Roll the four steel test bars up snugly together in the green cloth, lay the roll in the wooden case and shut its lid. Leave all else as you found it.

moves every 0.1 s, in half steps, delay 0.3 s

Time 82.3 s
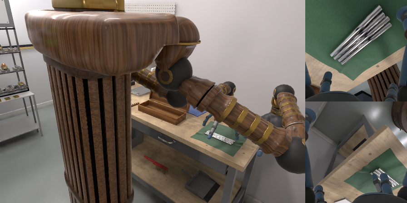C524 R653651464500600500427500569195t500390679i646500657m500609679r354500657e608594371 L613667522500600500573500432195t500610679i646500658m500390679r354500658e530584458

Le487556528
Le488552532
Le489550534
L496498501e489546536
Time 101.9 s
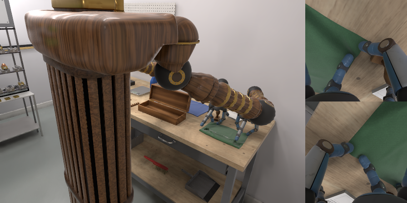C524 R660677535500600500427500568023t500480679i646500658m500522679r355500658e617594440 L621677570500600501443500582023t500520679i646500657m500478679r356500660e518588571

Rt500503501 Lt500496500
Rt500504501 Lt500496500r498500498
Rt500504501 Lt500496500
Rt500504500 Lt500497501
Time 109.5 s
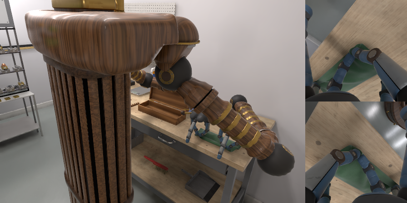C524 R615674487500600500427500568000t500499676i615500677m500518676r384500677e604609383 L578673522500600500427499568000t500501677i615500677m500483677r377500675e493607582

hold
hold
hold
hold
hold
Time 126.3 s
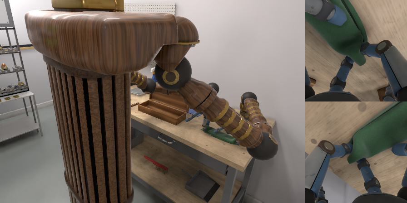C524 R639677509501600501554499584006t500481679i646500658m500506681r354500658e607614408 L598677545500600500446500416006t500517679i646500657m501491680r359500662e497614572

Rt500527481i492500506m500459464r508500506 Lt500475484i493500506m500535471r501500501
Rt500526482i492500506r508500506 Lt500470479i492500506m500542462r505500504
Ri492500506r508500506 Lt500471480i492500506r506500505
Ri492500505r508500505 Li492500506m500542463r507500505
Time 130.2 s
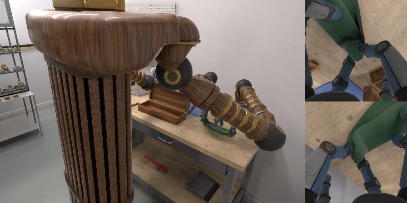C524 R629660514501600500554499584000t500485677i616500677m500504679r385500677e613605411 L592659547500600500446500416000t500514678i615500677m500495680r376500674e495610578

R432464535499498503500e521462541 L429464534e449438567
R432464535e512476547 L430464535499498503500e448432563
R432466535501498502500e513470548 L430464535e444448552
R432468537e515458550 L430466535496498501500e439472537
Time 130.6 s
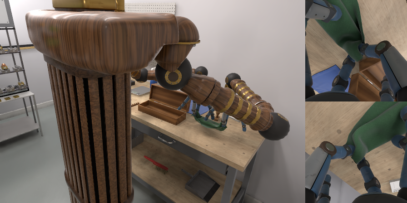C524 R615653521501600500553499585000t500485677i616500677m500504679r385500677e618597417 L578653554501600501447501415000t500514678i615500677m500495680r376500674e484601592

R434470536e507468557 L430470537e437468537
R433474539e498488560 L431476539e437454537
R434480540500498500500e492498562 L430480542e434466530
R433486543e487500566 L430486542499498503500e431486520
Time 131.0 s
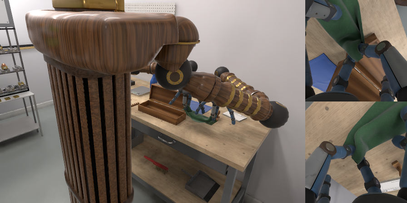C524 R601647530500600500552500585000t500485677i616500677m500504679r385500677e621589427 L563646562501600500448501415000t500514678i615500677m500495680r376500674e470590604

R433490545501498502500e485500567 L433490543e431496514
R436494548e484500567 L434494547e429496510
R439498549e480500569 L435498549e429498508
R439500549e476502570 L437500550501498502500e430498506
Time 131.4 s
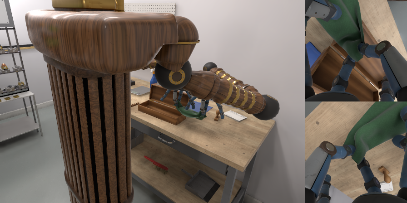C524 R586643539500600500551500586000t500485677i616500677m500504679r385500677e620588440 L548643571500600500448500414000t500514678i615500677m500495680r376500674e454584611

R440500551e473500569 L439500549e433496503
R440500553502498499500e472498569 L441500550e434494498
R443502554e469498568 L442502552e435494497
R445504554e466500567 L442504552e437494495
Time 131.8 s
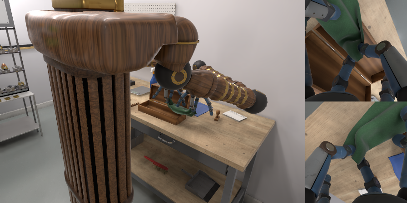C524 R573644551500600500551500586000t500485677i616500677m500504679r385500677e616588455 L534644583500600500449500414000t500514678i615500677m500495680r376500674e436584612

R447504553e463498564 L442504552501498502500e437494495
R445504554503498501500e461496565 L445502554e440494492
R445504554e459496563 L444502552e443494488
R450502550e461496556 L449502548e447494489
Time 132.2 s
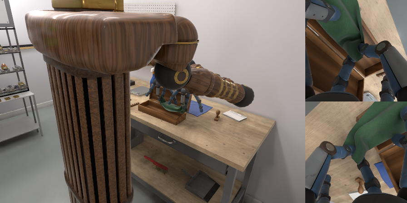C524 R560645563500600499550500586000t500485677i616500677m500504679r385500677e609587470 L521645595500600500449499414000t500514678i615500677m500495680r376500674e420583611

R455500541e462494549 L455502541502498499500e457494492
R465500534 L463500532e463494492
R473500526503498501500 L471498525e475494494
R481498517 L481498517
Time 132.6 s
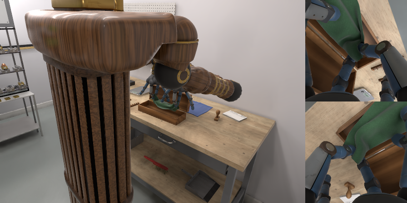C524 R548647576500600499550500587000t500485677i616500677m500504679r385500677e600586484 L509647607500600500450499413000t500514678i615500677m500495680r376500674e406582609

R486496509 L487496511
R492496503 L492496503
hold
R501494496500500500500
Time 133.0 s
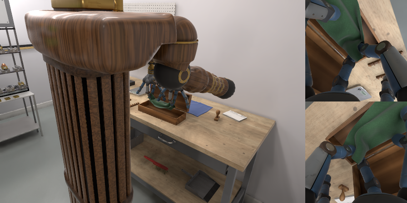C524 R542648582500600500549500587000t500485677i616500677m500504679r385500677e594586490 L503648613500600500450500413000t500514678i615500677m500495680r376500674e399581607

hold
hold
hold
R501496496 L501494496
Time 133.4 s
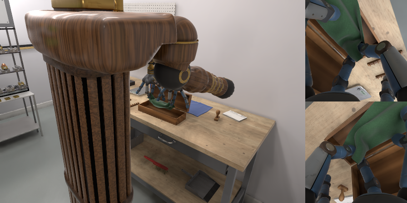C524 R542648582500600500549500587000t500485677i616500677m500504679r385500677e594586491 L503648613500600500450500413000t500514678i615500677m500495680r376500674e398581607

R502496493 L502494495
L502494495
R501494496
hold
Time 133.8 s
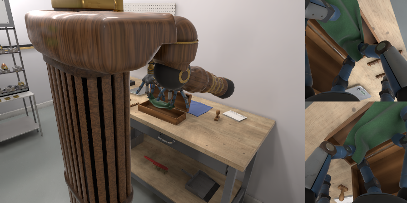C524 R542648582500600500549500587000t500485677i616500677m500504679r385500677e594586491 L503648613500600500451500413000t500514678i615500677m500495680r376500674e399581607

hold
hold
hold
hold
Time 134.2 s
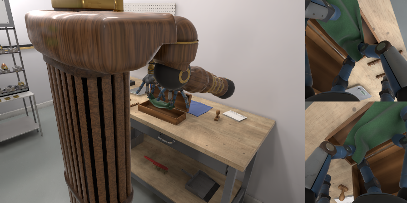C524 R542648582500600500549500587000t500485677i616500677m500504679r385500677e594586491 L503648613500600500451500413000t500514678i615500677m500495680r376500674e399581607

hold
hold
hold
hold
hold
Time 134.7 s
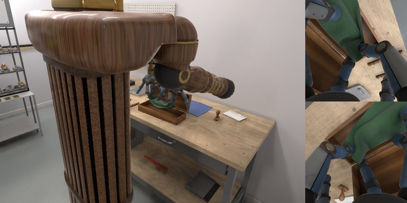C524 R542648582500600500549500587000t500485677i616500677m500504679r385500677e594586491 L503648613500600500451500413000t500514678i615500677m500495680r376500674e399581607

hold
hold
hold
hold
hold
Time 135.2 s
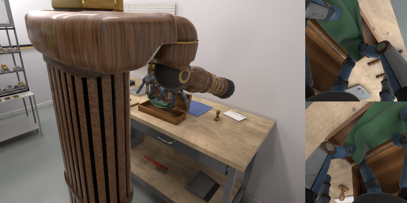C524 R542648582500600500549500587000t500485677i616500677m500504679r385500677e594586491 L503648613500600500451500413000t500514678i615500677m500495680r376500674e399581607

hold
hold
hold
hold
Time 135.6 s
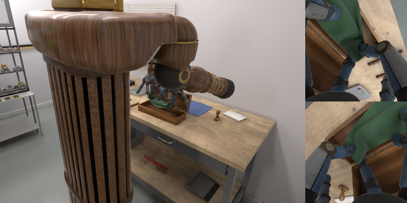C524 R542648582500600500549500587000t500485677i616500677m500504679r385500677e594586491 L503648613500600500451500413000t500514678i615500677m500495680r376500674e399581607

hold
hold
hold
hold
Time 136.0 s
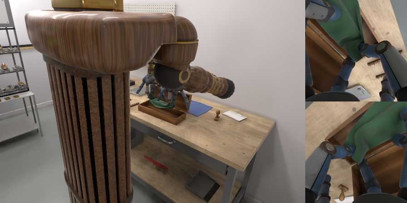C524 R542648582500600500549500587000t500485677i616500677m500504679r385500677e594586491 L503648613500600500451500413000t500514678i615500677m500495680r376500674e399581607

hold
hold
hold
hold
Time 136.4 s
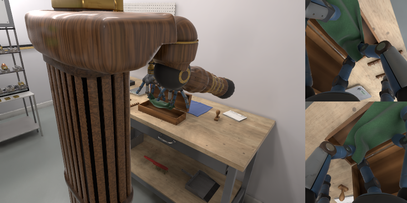C524 R542648582500600500549500587000t500485677i616500677m500504679r385500677e594586491 L503648613500600500451500413000t500514678i615500677m500495680r376500674e399581607

hold
hold
hold
hold
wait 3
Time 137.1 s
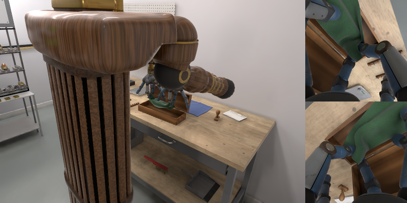C524 R542648582500600500549500587000t500485677i616500677m500504679r385500677e594586491 L503648613500600500451500413000t500514678i615500677m500495680r376500674e399581607

hold
hold
hold
hold
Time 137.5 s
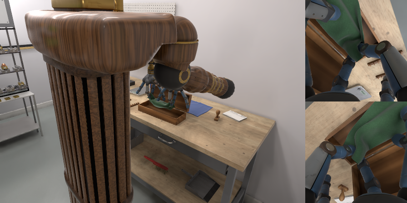C524 R542648582500600500549500587000t500485677i616500677m500504679r385500677e594586491 L503648613500600500451500413000t500514678i615500677m500495680r376500674e399581607

hold
hold
hold
hold
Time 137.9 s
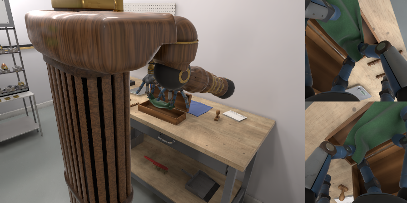C524 R542648582500600500549500587000t500485677i616500677m500504679r385500677e594586491 L503648613500600500451500413000t500514678i615500677m500495680r376500674e399581607

hold
hold
hold
hold
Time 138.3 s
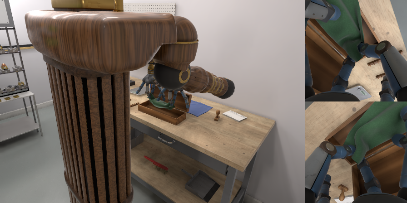C524 R542648582500600500549500587000t500485677i616500677m500504679r385500677e594586491 L503648613500600500451500413000t500514678i615500677m500495680r376500674e399581607

hold
hold
hold
hold
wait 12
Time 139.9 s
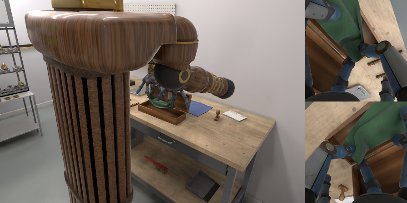C524 R542648582500600500549500587000t500485677i616500677m500504679r385500677e594586491 L503648613500600500451500413000t500514678i615500677m500495680r376500674e399581607

hold
hold
hold
hold
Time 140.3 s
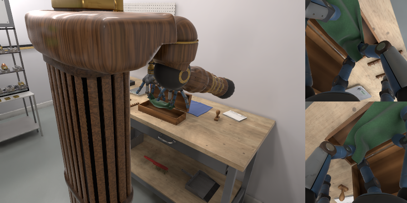C524 R542648582500600500549500587000t500485677i616500677m500504679r385500677e594586491 L503648613500600500451500413000t500514678i615500677m500495680r376500674e399581607

hold
hold
hold
hold
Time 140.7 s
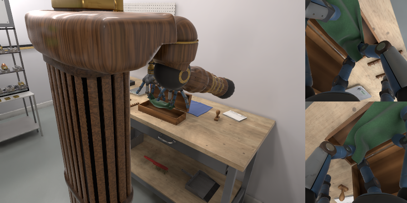C524 R542648582500600500549500587000t500485677i616500677m500504679r385500677e594586491 L503648613500600500451500413000t500514678i615500677m500495680r376500674e399581607

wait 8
R503512503 L505512507
R507530513500502500500 L508528516500502500500
R505538513500504500500 L508538516
R503538508 L506538511500502500500
R500538500e490512501 L503536501e508516497
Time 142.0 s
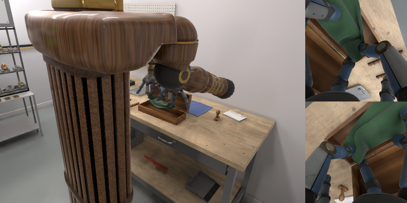C524 R543649582500600500549500587000t500485677i616500677m500504679r385500677e593586491 L503649614500600500450500413000t500514678i615500677m500495680r376500674e399582607

R498534494e494512500 L498534494e502514495
R497530492e493516498 L495532491e500518494
R497528491e493516498 L495526491e500518494
R495524491e493512498 L495522491e500514494
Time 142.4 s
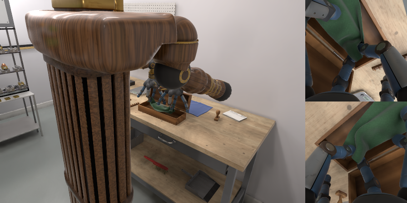C524 R543659585500600499550501586000t500485677i616500677m500504679r385500677e591590492 L505659617499600499449499414000t500514678i615500677m500495680r376500674e401585606

R495522491e493510498 L495520491e500512494
R495518491 L497518492e503510497
R497516492 L498516494
R499510496 L499510496
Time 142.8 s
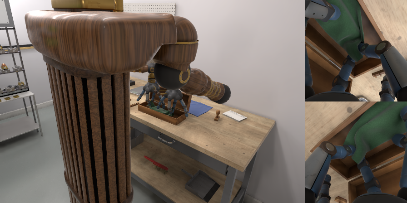C524 R543666584500600500550500586000t500485677i616500677m500504679r385500677e590593491 L504666616499600500449500414000t500514678i615500677m500495680r376500674e400589604

R499504498 L499504496
R499500496
hold
R501498496
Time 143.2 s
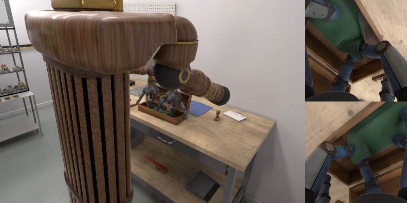C524 R542670583500600500550500586000t500485677i616500677m500504679r385500677e589595490 L503670615500600500449500414000t500514678i615500677m500495680r376500674e400591603

hold
hold
hold
hold
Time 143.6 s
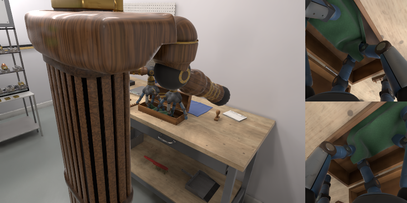C524 R542670583500600500550500586000t500485677i616500677m500504679r385500677e589595490 L503670615500600500449500414000t500514678i615500677m500495680r376500674e400591603

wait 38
R499500498t500521485i503500499m500465471r496500498 L499500496t500477484i504500499m500536470
Rt500507494i515500492m500489488r485500492 Lt500492493i517500492m500512487r487500491
R499498496t500491500i523500486m500516498r477500487 Lt500509499i527500484m500481500r480500485
Rt500486502i521500486m500524500r479500487 Lt500515502i520500487m500476500r483500487
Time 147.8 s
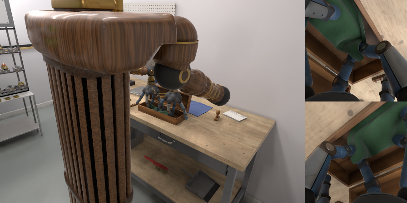C524 R542670583500600500550500586000t500485677i616500677m500504679r385500677e589595490 L503670615500600500449500414000t500514678i615500677m500495680r376500674e400591603

Rt500484504i515500489m500526502r485500489 Lt500518504i512500491m499475501r489500492
Rt500492503i510500492m500515503r491500492 L501498497t500509502i507500494m500487501
Rt500499501m500505502r494500495 Lt500502500m500496500r495500496
Rm500500501 Lt500498500i503500497m500501500r494500495
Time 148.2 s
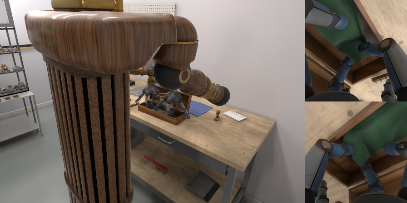C524 R542671583500600500550500586018t500478677i636500665m500515676r363500665e589596490 L503670615500600500449500414019t500521677i639500664m500483678r364500666e400591603

Rm500499500 Lt500496499i501500499m500504499r496500496
Lt500494498i497500502m500508497r501500500
Lt500493497i494500505m500510496r506500505
Lt500496499i492500506m500506498r507500506
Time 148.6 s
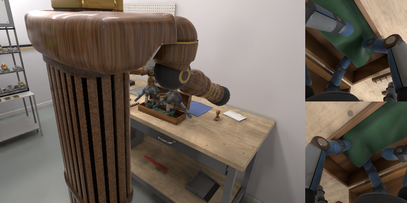C524 R542671583500600500550500586039t500471679i646500658m500530679r354500657e589596490 L503670615500600500449500414040t500530679i645500658m500470679r357500660e400591603

R501490497 L499488498t500499500m500501500
R501474496 L499474496t500501501m500497502r501500500
R499460496 L499458496i505500496r498500498
R496450495 L496448495t500506502i513500490m500493503r491500493
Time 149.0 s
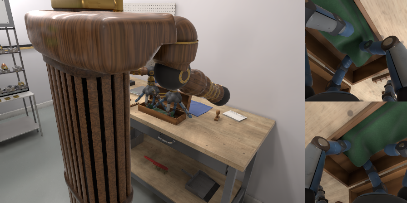C524 R542671583500600500550500586039t500471679i646500657m500529679r354500657e589596490 L503670615500600500449500414023t500522676i635500667m500479675r364500666e400591603

R493442492e508472510 L485442499m500494502r488500491e488470508
R489436487e510470509 L469438509e476462504
R486436484e507474508 L449440524e458464496
R481442481e503478509 L431446539i505500496e445466488
